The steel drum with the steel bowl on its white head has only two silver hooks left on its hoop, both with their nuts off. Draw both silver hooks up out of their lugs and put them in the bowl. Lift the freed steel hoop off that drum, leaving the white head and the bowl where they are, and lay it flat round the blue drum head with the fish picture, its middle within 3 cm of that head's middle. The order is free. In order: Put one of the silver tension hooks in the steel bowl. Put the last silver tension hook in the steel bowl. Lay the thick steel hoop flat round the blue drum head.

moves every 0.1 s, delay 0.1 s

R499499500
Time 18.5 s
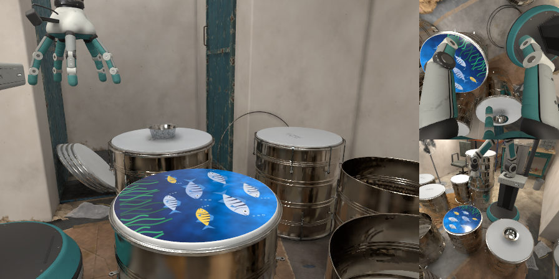C515 R423509421500600500468500595158t500410647i585472647m553573647r447573647l415472647e345389454

R499509508498501499500t500504500i496501500m498497500r502497500l504501500
R500524521495503496500t500507500i493502500m496494500r504494500l507502500
R500533530495504495500t500510500i491503500m494492500r506492500l509503500
R499535532496504494500t500510500i490503500m494491500r506491500l510503500
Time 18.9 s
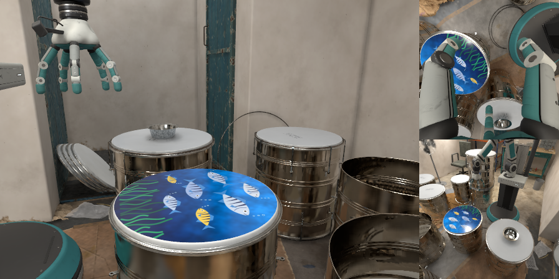C515 R423519429504600494472506596150t500417647i579474647m549567647r451567647l421474647e347390456

R499535530497504493500t500509500i490504500m494491500r506491500l510504500
R499535530498504493500t500506500i490504500m494491500r506491500l510504500
R498535530500504493500t500505500i490504500m493491500r507491500l510504500
R498534530502504492500t500505500i490503500m493491500r507491500l510503500
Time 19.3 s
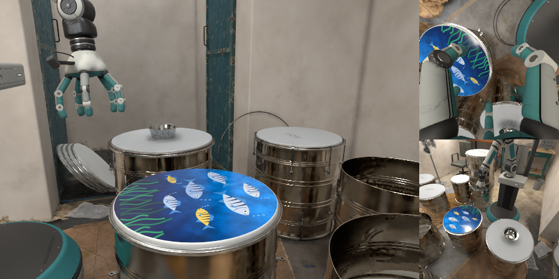C515 R423535442514599491479512597126t500427647i567479647m541556647r459556647l433479647e354392458

R497534530503504492500t500507500i489503500m493491500r507491500l511503500
R496533531505504493500t500508500i489503500m493491500r507491500l511503500
R496531531506505493500t500508500i489503500m493491500r507491500l511503500
R495530530507505494500t500508500i489504500m493491500r507491500l511504500
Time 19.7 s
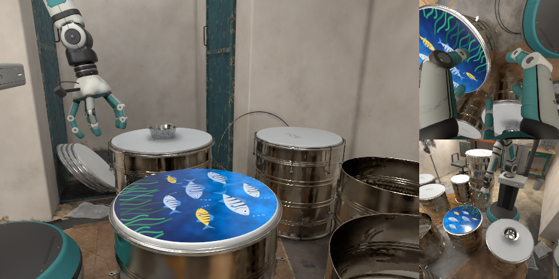C515 R422550456524597495487508599103t500435647i554482647m533546647r467546647l446482647e364397462

R493529530509505495500t500509500i489504500m493490500r507491500l511504500
R492529531510505495500t500509500i489504500m493490500r507490500l511504500
R491528532512505495500t500509500i489504500m493490500r507490500l511504500
R490526531513506496500t500509500i488504500m493490500r507490500l512504500
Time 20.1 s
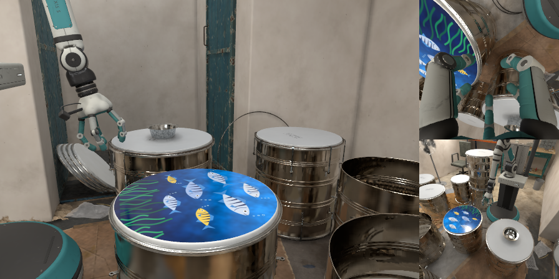C515 R420562471531595507495494600078t500446647i542487647m525535647r475535647l458487647e375404465

R490524529513506498500t500510500i488504500m493490500r507490500l512504500
R490523529513506499500t500511500i488504500m493490500r507490500l512504500
R490521528514506499500t500512499i488503499m493490499r507490499l512504499
R490520527514506500500t500512499i494502499m496495499r504495499l506502499
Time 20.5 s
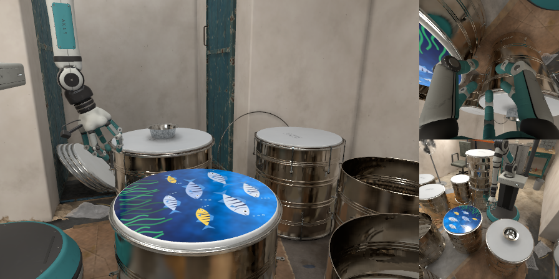C515 R415573484534591523504474597051t500459647i528491647m517524647r483524647l472491647e386414469

R490519526514506501500t500512500i494502500m496495500r504495500l506502500
R489517525514505501500t500511500i496501500m498497500r502497500l504501500
R490516524514505502500t500509500i499500500m500499500r500499500l501500500
R492516522514505502500t500508497i487504494m492489494r508489494l513504494
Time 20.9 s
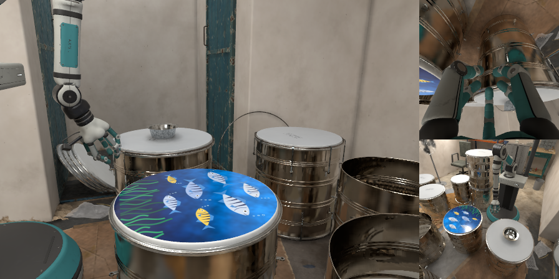C515 R411581497535586538514455588035t500473647i523492647m514519647r486520647l477493647e394425473

R494517521513505502500t500501500i499500500m499499500r501499500l501500500
R495516520513505503500t500502501
R497515518513505502500t500506498i494502497m496495497r504495497l506502497
R499515516512505502500t500500501i503499501m502503501r498502501l497499501
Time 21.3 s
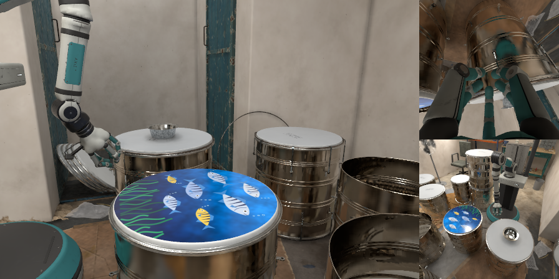C515 R409588506535578552522439576027t500477646i520493646m512516646r488516646l480494646e401438476

R501514514511505502500t500502499i499501499m500499499r500499499l501500499
R503513513510504502500t500498502i506498503m504505503r496505503l494498503
R503512511509504501500
R503511509508504501500
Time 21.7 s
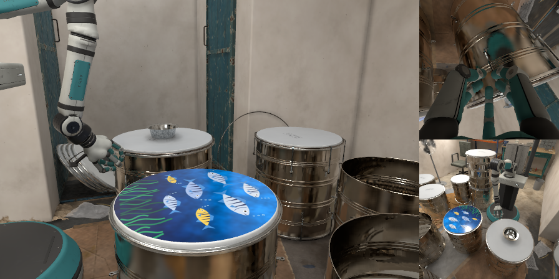C515 R410594513537570561529429564028t500477647i521493646m513517646r487518646l479493646e405450478

R502509508508503501500
R503508507507502501500
R502506504505501500500
R501502502
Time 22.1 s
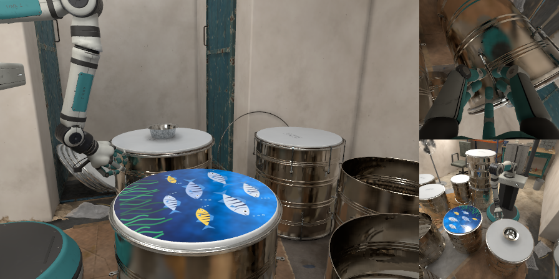C515 R411598516538565566532424556030t500477647i522493647m514518647r486518647l478493647e407458478

hold
hold
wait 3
R500498499
hold
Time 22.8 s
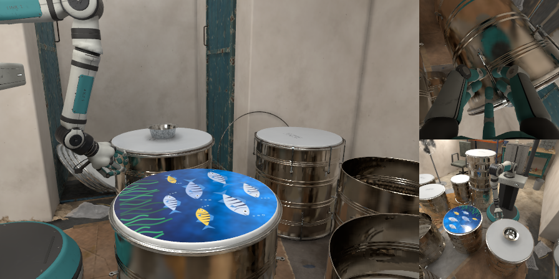C515 R411598516538564566532423556030t500477647i522493647m514518647r486518647l478493647e407458478

hold
hold
R503504505
R507507511
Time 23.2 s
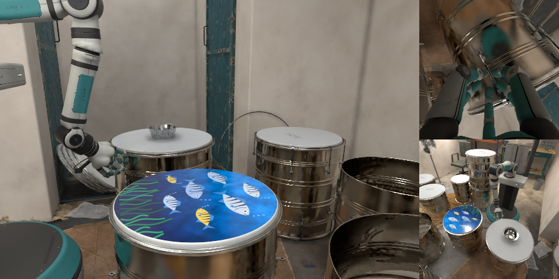C515 R412599517538564566532423556030t500477647i522493647m514518647r486518647l478493647e407458479

R507506512
R505504509
R502501504m500501500
R502499502
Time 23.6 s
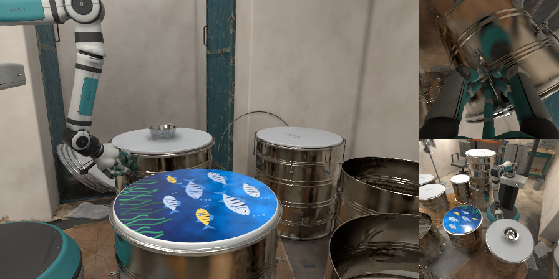C515 R414601521538564566532423556028t500477647i522493647m513516646r486517646l478493647e406460483

Rm500504501
Rr500503501
Rt500503500i498501500m499502502r502501501l502501500
Rt500506500i495502500m497499501r504498501l505502500
hold
Rt500506499i494502499m496498500r504497500l506502499
Rt500506500i494502500m496498501r504496500l506502500
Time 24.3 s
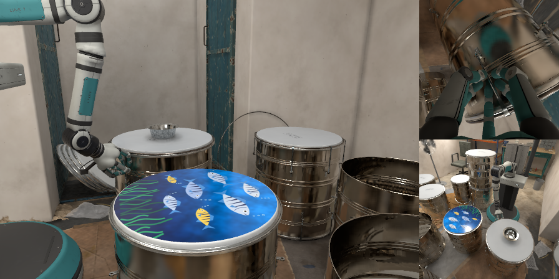C515 R414601521538564566532423556019t500482647i518494647m511513646r489513647l482494647e406460483

Rt500505500i495502500m497498501l505502500
Rt500501500i495502500m497498501r503496500l505501500
Rt500499499i494502499m500502500r503496500l506502499
Ri494502500r503496500l506502500
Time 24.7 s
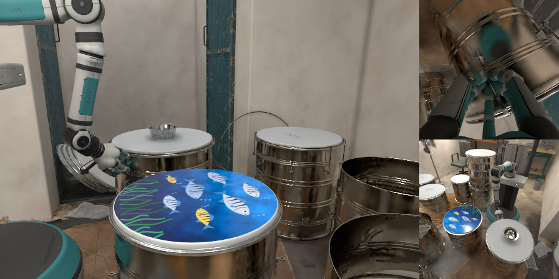C515 R414601521538564566532423556011t500486647i513496647m509510647r493510647l487496647e406460483

Ri494502500r504495500l506502500
Ri499500499r500499499l507503501
Rt500502499i495502497m498499499r503495497l508503499
Rt500506497i489504493m494494496r506490493l510504492
